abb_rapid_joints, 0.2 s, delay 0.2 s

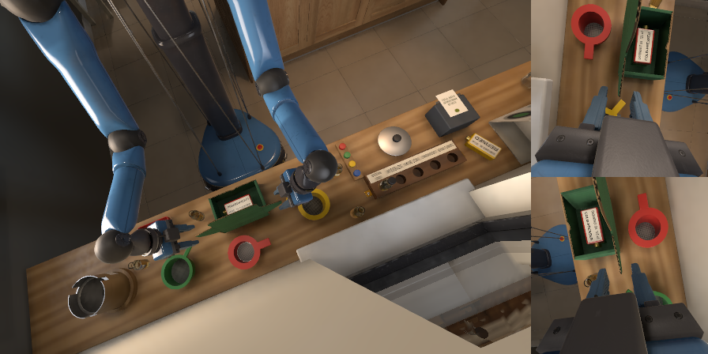R joints 8 29 82 29 -111 -86, 598 -187 1005, 2 45 -89, 100 -2 1, 38. L joints 0 30 80 29 -109 -83, 601 111 1005, -2 -46 -89, -100 6 -1, 38. Torso joints 758. Base. Camera 747 79 1741, -30 2 -95, 37 92 -10
T_ROB_R: MoveAbsJ [8.0,29.2,82.1,28.7,-111.3,-86.4], vmax, fine, tool0;
T_ROB_R: g_MoveTo 37.9;
T_ROB_L: MoveAbsJ [-0.3,30.4,80.0,28.8,-109.0,-83.4], vmax, fine, tool0;
T_ROB_L: g_MoveTo 38.1;
Set_torso [758.0];
Set_base [0.0,0.0,0.0];

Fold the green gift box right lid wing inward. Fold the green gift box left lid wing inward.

T_ROB_R: MoveAbsJ [6.0,27.2,77.9,28.4,-104.9,-87.6], vmax, fine, tool0;
T_ROB_L: MoveAbsJ [-2.7,28.2,76.5,27.6,-102.3,-83.1], vmax, fine, tool0;
Set_base [-0.1,0.1,0.0];
